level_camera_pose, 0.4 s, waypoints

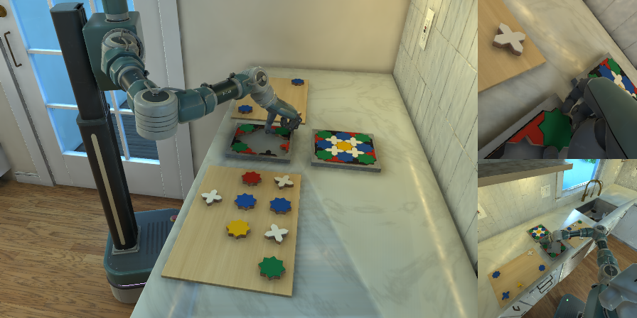R 134 596 1004, 0 100 0, 98 0 22, 30, tips 16 16 108, 16 78 107, 6 45 63, -10 43 56, -22 42 50. Base. Camera 610, -1 57 82, 100 1 0
R533649501500600500598500522030t500500500i500500500m500500500r500500500l500500500 B500500500

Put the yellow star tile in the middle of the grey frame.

R532643498500600500598500520031t500499500i500501501m500500506r500499504l501498503
